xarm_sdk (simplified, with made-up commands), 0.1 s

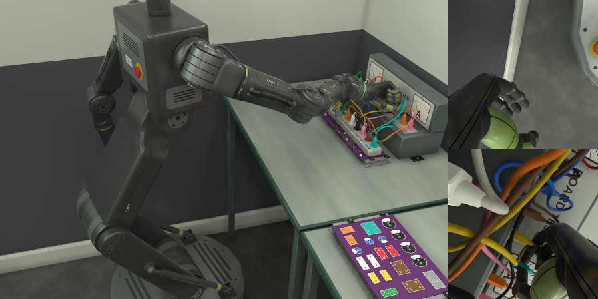R 742 -275 924, 39 -88 -26, 91 41 -1, 1, tips 18 35 106, 19 57 109, 7 45 63, -10 43 56, -22 42 51. L -161 304 439, -69 -32 -65, -40 -58 71, 36, tips 15 -21 124, 21 -72 126, 4 -73 125, -12 -73 122, -27 -75 109. Base. Camera -436 -1167 1668, 41 73 -55, 87 -49 -1
right.set_servo_cartesian([741.9, -275.1, 923.9, -178.0, 74.7, 115.9])
right.set_gripper_position(8)
right.move_thumb(17.8, 34.9, 106.3)
right.move_index(19.0, 56.6, 109.0)
right.move_middle(6.6, 45.1, 63.1)
right.move_ring(-9.8, 42.7, 56.5)
right.move_little(-21.5, 41.8, 51.4)
left.set_servo_cartesian([-160.8, 304.0, 438.6, 132.7, 15.9, -50.9])
left.set_gripper_position(319)
left.move_thumb(15.3, -21.3, 124.5)
left.move_index(21.0, -72.3, 125.6)
left.move_middle(4.1, -72.5, 125.2)
left.move_ring(-12.4, -73.0, 121.7)
left.move_little(-27.2, -75.4, 109.2)
base.move(0.0, 0.0, 0.0)

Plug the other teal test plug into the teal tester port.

right.set_servo_cartesian([741.5, -274.0, 922.0, -177.6, 74.7, 116.4])
right.set_gripper_position(0)
right.move_thumb(18.8, 49.5, 98.8)
right.move_index(21.4, 42.1, 99.5)
right.move_middle(6.6, 44.3, 62.8)
right.move_ring(-10.8, 43.7, 55.5)
right.move_little(-21.7, 41.9, 50.8)
left.set_servo_cartesian([-160.7, 303.9, 438.7, 132.7, 15.9, -50.8])
left.set_gripper_position(324)
left.move_thumb(15.4, -21.1, 124.5)
left.move_index(21.0, -72.4, 125.7)
left.move_middle(4.1, -73.2, 125.2)
left.move_ring(-12.5, -72.9, 121.7)
left.move_little(-27.2, -76.0, 109.5)
base.move(-0.1, 0.0, 0.0)
